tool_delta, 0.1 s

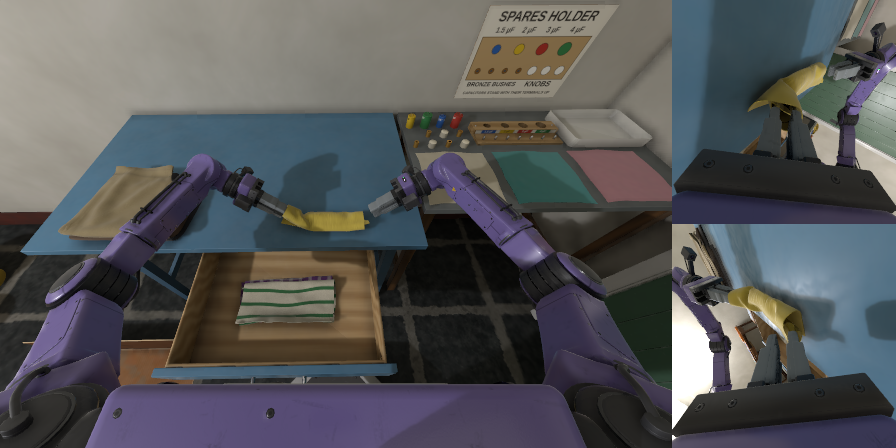R 111 546 433, -84 50 -21, 51 86 1, 13. L -157 546 431, 84 50 -20, 51 -86 1, 14. Base. Head 0 55. Camera 1400, 0 82 57, 100 0 0

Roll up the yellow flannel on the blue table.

R500500486500500500500 L499500486500500500500 B500500500
